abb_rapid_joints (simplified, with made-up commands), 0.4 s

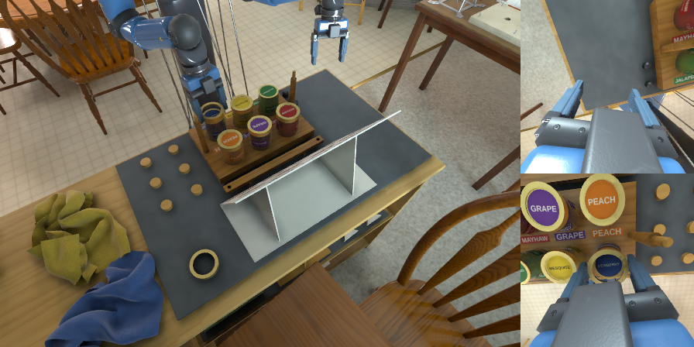R joints -17 -13 125 -3 -100 11, 376 -133 143, 21 2 -98, 9 -100 0, 71. L joints 25 -13 123 12 -101 -47, 374 303 142, 24 -12 -97, -42 -91 1, 84. Torso joints 777. Base. Camera 974 -312 723, -48 26 -84, 53 85 -4
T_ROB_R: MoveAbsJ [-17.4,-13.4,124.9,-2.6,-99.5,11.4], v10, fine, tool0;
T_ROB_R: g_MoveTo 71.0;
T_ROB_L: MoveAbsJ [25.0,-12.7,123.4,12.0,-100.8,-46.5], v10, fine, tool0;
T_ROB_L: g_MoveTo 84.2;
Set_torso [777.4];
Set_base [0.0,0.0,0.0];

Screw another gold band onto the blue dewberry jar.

T_ROB_R: MoveAbsJ [-17.2,-14.0,123.3,-2.5,-97.5,11.4], v30, fine, tool0;
T_ROB_R: g_MoveTo 61.3;
T_ROB_L: MoveAbsJ [25.0,-12.7,123.4,11.9,-100.8,-46.6], v10, fine, tool0;
Set_base [0.1,0.2,0.0];
